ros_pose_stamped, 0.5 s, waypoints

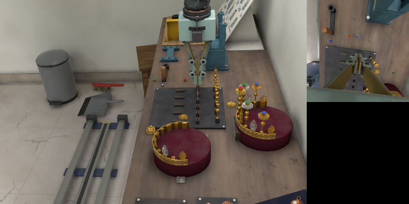R 649 622 64, 0 0 -100, 100 0 0, 0. Camera 657 -476 730, -13 81 -57, 99 11 -8
pose: {position: {x: 0.6486, y: 0.6221, z: 0.0640}, orientation: {x: 0.707, y: 0.708, z: 0.002, w: 0.001}}
gripper: {position: 0.0005}

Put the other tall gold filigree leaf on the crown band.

pose: {position: {x: 0.6248, y: 0.5597, z: 0.1292}, orientation: {x: 0.731, y: 0.682, z: 0.001, w: -0.001}}
gripper: {position: 0.0000}
